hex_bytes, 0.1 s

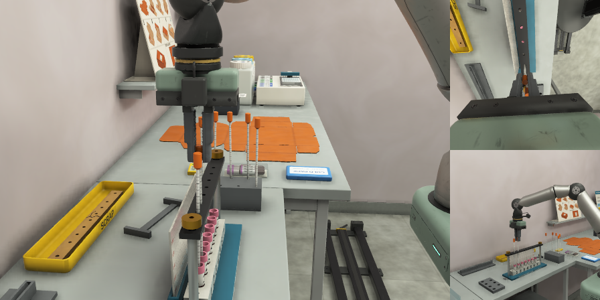R -38 205 642, 0 100 -3, 100 0 -9, 11. Camera 442, 0 30 95, 100 0 0

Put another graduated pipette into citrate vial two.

800800800800800800C40
